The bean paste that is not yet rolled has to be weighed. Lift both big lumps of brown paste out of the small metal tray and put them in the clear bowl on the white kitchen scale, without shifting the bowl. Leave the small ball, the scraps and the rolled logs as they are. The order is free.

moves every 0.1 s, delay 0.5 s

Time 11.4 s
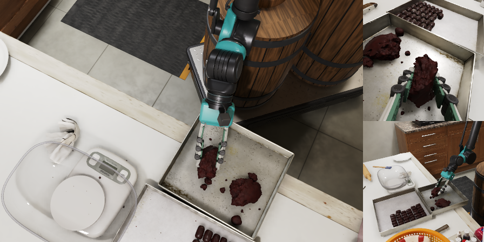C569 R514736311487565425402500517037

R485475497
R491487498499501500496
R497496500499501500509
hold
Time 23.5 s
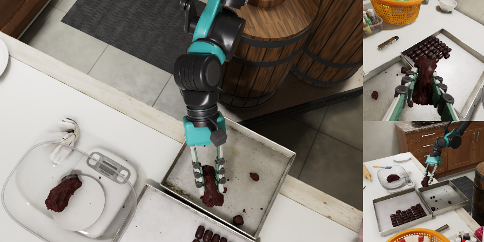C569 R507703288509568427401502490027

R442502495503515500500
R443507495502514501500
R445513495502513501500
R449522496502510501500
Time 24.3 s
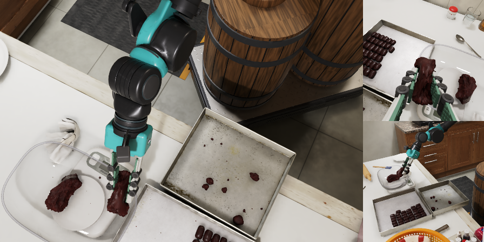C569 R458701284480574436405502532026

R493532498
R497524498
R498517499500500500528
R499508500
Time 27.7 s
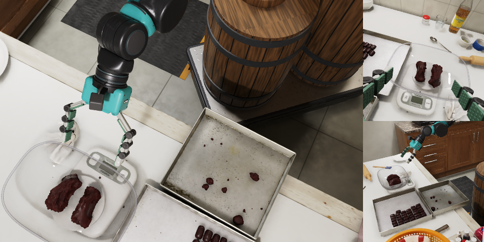C569 R448689303469565430409500541116

hold
hold
hold
hold
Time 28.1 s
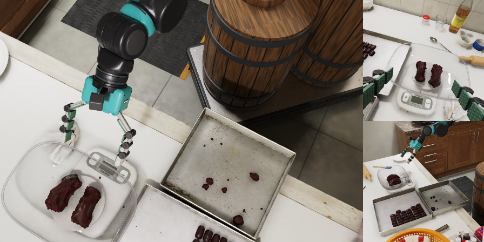C569 R448689303469565430409500541116

done
